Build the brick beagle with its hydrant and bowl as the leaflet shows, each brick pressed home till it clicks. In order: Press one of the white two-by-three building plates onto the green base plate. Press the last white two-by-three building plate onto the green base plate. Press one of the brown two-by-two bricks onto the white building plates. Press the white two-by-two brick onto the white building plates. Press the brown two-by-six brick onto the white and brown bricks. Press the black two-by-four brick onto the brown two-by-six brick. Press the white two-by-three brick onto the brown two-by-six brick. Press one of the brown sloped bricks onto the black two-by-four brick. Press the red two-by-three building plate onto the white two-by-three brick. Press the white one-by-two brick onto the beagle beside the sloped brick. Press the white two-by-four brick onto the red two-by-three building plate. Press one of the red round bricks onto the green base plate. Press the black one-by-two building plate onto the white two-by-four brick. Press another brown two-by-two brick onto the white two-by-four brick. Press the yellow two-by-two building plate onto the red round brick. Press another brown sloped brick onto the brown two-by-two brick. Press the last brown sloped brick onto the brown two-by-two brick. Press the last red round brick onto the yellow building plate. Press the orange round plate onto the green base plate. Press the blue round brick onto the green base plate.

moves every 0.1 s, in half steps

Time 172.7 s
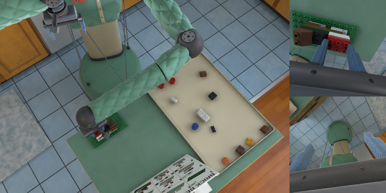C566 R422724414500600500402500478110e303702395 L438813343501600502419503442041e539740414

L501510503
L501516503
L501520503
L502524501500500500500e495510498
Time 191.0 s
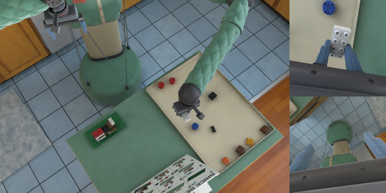C566 R422724414500600500402500478110e303702395 L535810362500600500407500463031e599741473

L392472482500544500500e458488428
L390470481500544500500e454488427
L392474482500544500500e451488428
L393478480499546502500e449490429
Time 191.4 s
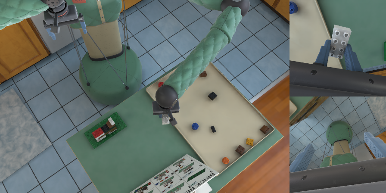C566 R422724414500600500402500478110e303702395 L512805358500600500400500496031e591738459

L390480481499546502500e443492426
L390482481500546500500e438496424
L393484480500546500500e436494427
L393488480500546500500e432496428
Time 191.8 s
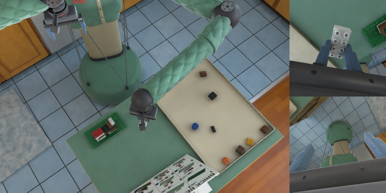C566 R422724414500600500402500478110e303702395 L489801353500600500405500530031e579735444

L392492482500544500500e427500428
L389496483500544500500e427502432
L388496480499544502500e421504432
L392498482497542501500e420508435
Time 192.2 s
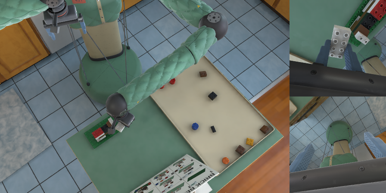C566 R422724414500600500402500478110e303702395 L465800348500600500420500560031e564734430

L392500482497540501500e416506438
L396504482500536500500
L400510483500534500500
L418524487499524502500
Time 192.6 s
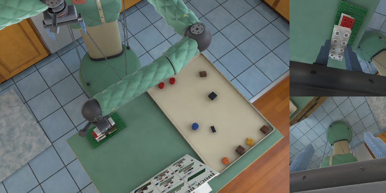C566 R422724414500600500402500478110e303702395 L443801343500600500438500579031e547736418

L442536492497514501500e450522471
L469538495
L488532501500502500500
L499524502
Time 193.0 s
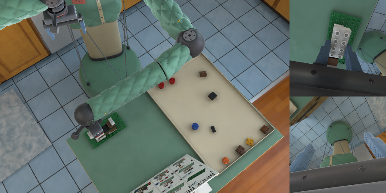C566 R422724414500600500402500478110e303703395 L437809342500600500442500581031e540739414

L501516503
L501508503
hold
hold
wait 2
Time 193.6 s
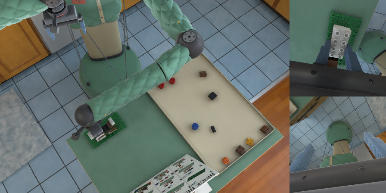C566 R422724414500600500402500478110e303703395 L437810342500600500442500581031e540741414

L505500504
L506502505
hold
hold
hold
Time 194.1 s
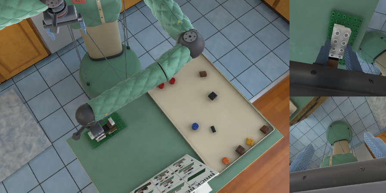C566 R422724414500600500402500478110e303703395 L437810342500600500442500581031e540741414

L502504501
L500506500
L499506502
L501504503
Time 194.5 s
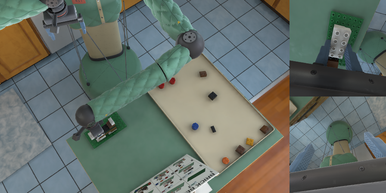C566 R422724414500600500402500478110e303703395 L437811342500600500442500581031e540741414

L501504503
L501506503
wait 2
L501510503
L501516503
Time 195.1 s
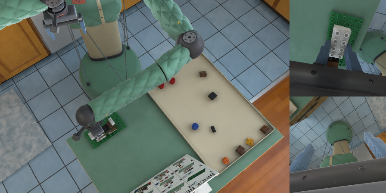C566 R422724414500600500402500478110e303703395 L437812342500600500442500581031e540742414

L501520503
L501522503
L501518503
hold
L501510503
L501502503
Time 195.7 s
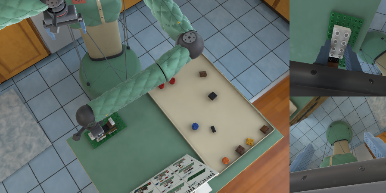C566 R422724414500600500402500478110e303703395 L437813342500600500442500581031e540743414

hold
hold
hold
hold
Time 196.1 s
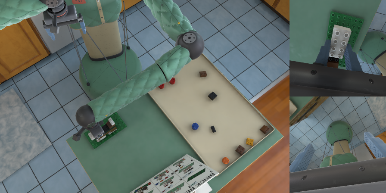C566 R422724414500600500402500478110e303703395 L437813342500600500442500581031e540743414

L501500503
L501498503500500500510
hold
hold
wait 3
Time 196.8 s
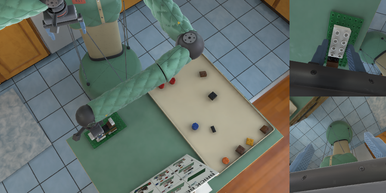C566 R422724414500600500402500478110e303703395 L437812342500600500442500581041e540742414

L503496503
L506478507e498490499
L512460512e508478506
L532456526499502502500e531478518
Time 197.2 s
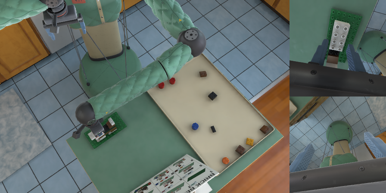C566 R422724414500600500402500478110e303702395 L439806344500600500442500582041e541739415

L556468545498504504500e562488537
L575478558496504505500
L584486566496504505506
L585496569498504505500
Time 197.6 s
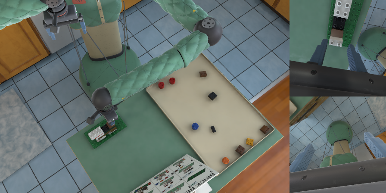C566 R422724414500600500402500478110e303703395 L455802356496600497445501583047e558737426

L587500570498506505500e591508572
L584502566498506505500e583508573
L586504567498506505500e585514580
L583510568497506507500e580520585
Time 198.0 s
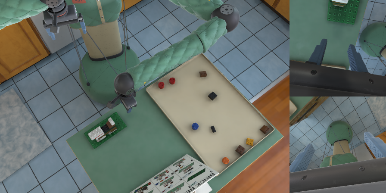C566 R422724414500600500402500478110e303702395 L473802370492599494448501586047e578738443

L583512568497506507500e576518589
L585514569497506507500
L582516566497506507500
L582520566498506505500
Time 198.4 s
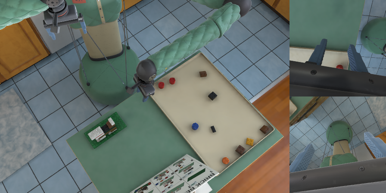C566 R422724414500600500402500478110e303702395 L491805385486599492452501588047e595743466

L581522567498506505500e558524605
L580526567499506508500e552518609
L582528566499506508500
L579530564498506505500
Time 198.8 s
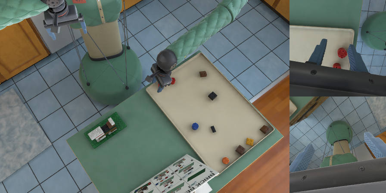C566 R422725414500600500402500478110e303703395 L507810398481598491456500590047e607748491

L577530563498504505500
L575534562498504504500
L569534557498504504500
L552534545
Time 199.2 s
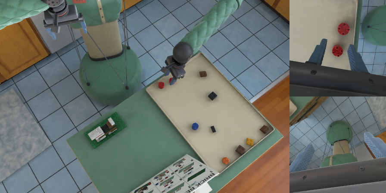C566 R422724414500600500402500478110e303703395 L524818412476597489459500591047e613752516

L540536533e507504547
L520532518500500500500e504500521
L506526507
hold
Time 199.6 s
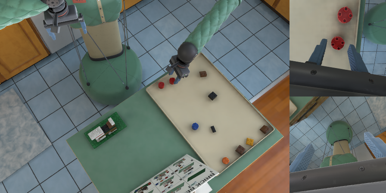C566 R422724414500600500402500478110e302703395 L529824415476597489459500591047e613753523

L497506501
L497500501
hold
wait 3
L494500499
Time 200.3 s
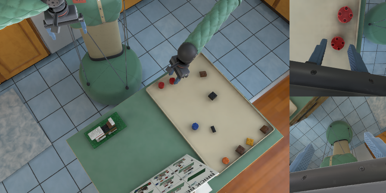C566 R422724414500600500402500478110e303703395 L528824415476597489459500591047e613753523

hold
hold
hold
L497518501
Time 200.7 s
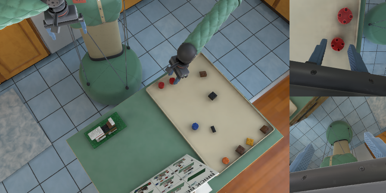C566 R422724414500600500402500478110e303703395 L528825415476597489459500591047e613753523

L497532503
L497532503
L497520501
L497510501
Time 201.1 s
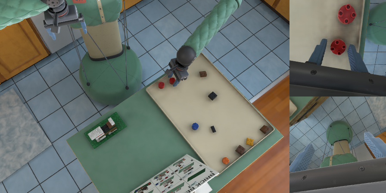C566 R422724414500600500402500478110e303703395 L528830415476597489459500591047e613755522

hold
hold
hold
L497500501500500500460
L497500501500500500460
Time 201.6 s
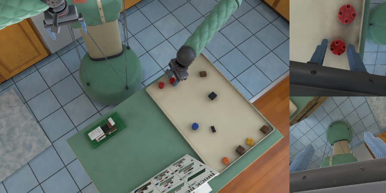C566 R422724414500600500402500478110e303703395 L528831415476597489459500591033e613755522

L499500502500500500460
L499500502500500500490
L497488501500500500490
L494466499500500500490
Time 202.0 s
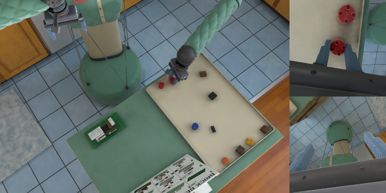C566 R422724414500600500402500478110e303703395 L528830415476596490459500591030e613755522

L479450493500498500500
L454448479500492500500
L428458465500488500500e489484414
L410474455501482498500
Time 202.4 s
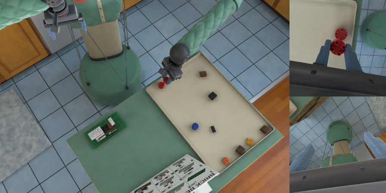C566 R422724414500600500402500478110e302703395 L517819409477597488453500588030e612752513

L400486450500478500500
L395494450498476499500
L399496452498474499500e459498376
L401498453499474502500e453496380
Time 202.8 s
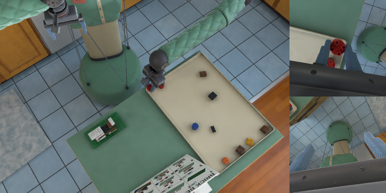C566 R422724414500600500402500478110e303703395 L496817398480597484438500578030e606751488

L398498449499474502500e446498377
L398498449500474500500e437500377
L400500450500474500500e433500382
L403506447498476499500e426502387
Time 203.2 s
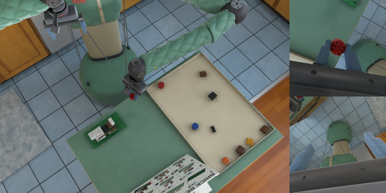C566 R422724414500600500402500478110e303702395 L474817386483597481424499564030e594751463

L406512445498478499500e425506394
L417522445499480502500e425514409
L433528448499484502500
L453534454498492499500
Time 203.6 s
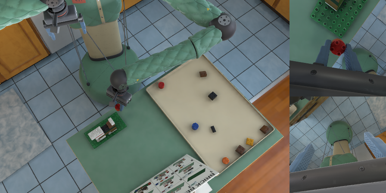C566 R422724414500600500402500478110e303702395 L458822374486597479416500554030e579752443

L470532464498496499500
L480524476
L491516487
L495512496
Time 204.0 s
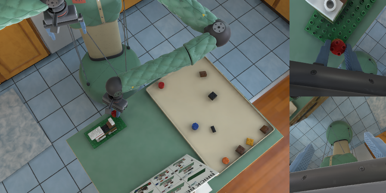C566 R422724414500600500402500478110e303702395 L454827369486597478415500553030e573756437

L500508500
hold
hold
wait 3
L503500503
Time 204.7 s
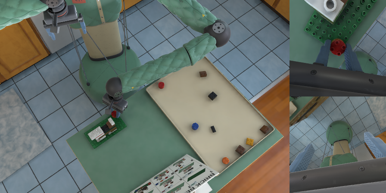C566 R422724414500600500402500478110e303702395 L454828369486597478415500553030e573756437

hold
hold
hold
L499504502
L499506502
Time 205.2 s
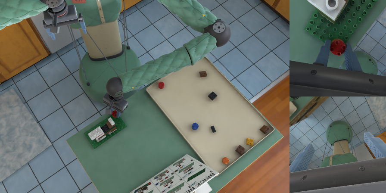C566 R422724414500600500402500478110e303702395 L455828369486597478415500553030e573757437

L499506502
L499506502
L498506504
L498504504
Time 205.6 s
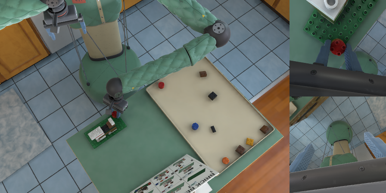C566 R422724414500600500402500478110e303702395 L454829369486597478415500553030e573757437

L499502502
hold
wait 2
L501506503
L501510503
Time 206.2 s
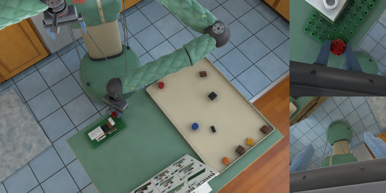C566 R422724414500600500402500478110e303702395 L454829369486597478415500553030e573758437

L501512503
L501516503
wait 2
L501504503
L501498503
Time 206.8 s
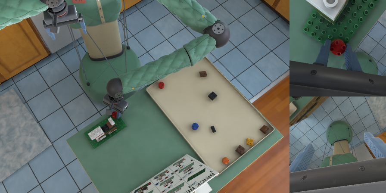C566 R422724414500600500402500478110e303702395 L454830369486596478415500553030e573758437

hold
hold
hold
L498498504500500500511
L499500502
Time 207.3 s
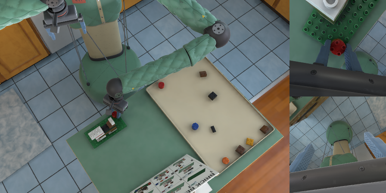C566 R422724414500600500402500478110e303702395 L454830369486597478415500553030e573758437

L499500502
hold
L501498503
L506480505e506488505
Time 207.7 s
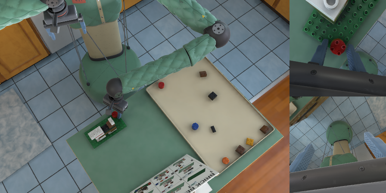C566 R422724414500600500402500478110e303702395 L454830369486597478415500553041e573758437

L518462508e515474511
L544458505500496500500e526470525
L571468497503490499500
L593472487503484497500
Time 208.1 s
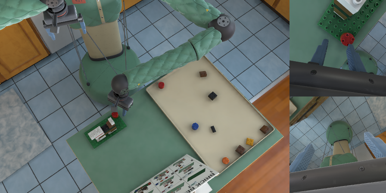C566 R422724414500600500402500478110e303702395 L461823370487597478414500551041e579752443

L606490484506480496483
L608496481508478497500e539496544
L608498481506478496500e535496544
L607500482506476496500e531494543
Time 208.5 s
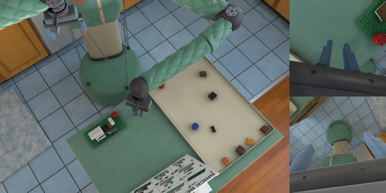C566 R422724414500600500402500478110e303702395 L487820365493598481407500536024e588751455

L607500482508474497500e526498536
L605498482508474497500e521498531
L606498480508474497500e518494528
L608500481507474499500e515498524
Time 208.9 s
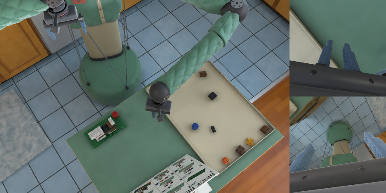C566 R422724414500600500402500478110e303703395 L510820361497599486401499517024e594750463

L608498481507474499500e512500521
L605500482507474499500e509500515
L604500483507474499500e509506515
L605496482507474499500e505504509
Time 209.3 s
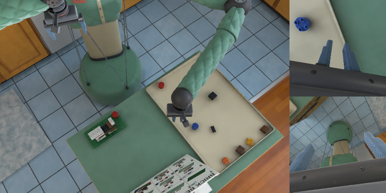C566 R422724414500600500402500478110e303702395 L534819357499600492400499497024e598749470

L605498482507476499500e504502506
L603500481507478499500
L603500481506478501500
Re501508498 L598504483504480500500e496502494
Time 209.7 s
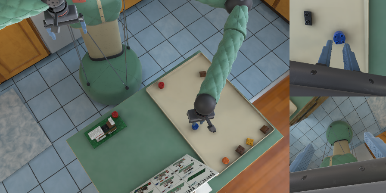C566 R422724414500600500402500478110e302702395 L557819353500600497402499480024e599750473

L591504484504482500500e494502489
L574510487503488499500e493508486
L555518490501494498500e493512486
L531524494e492510483
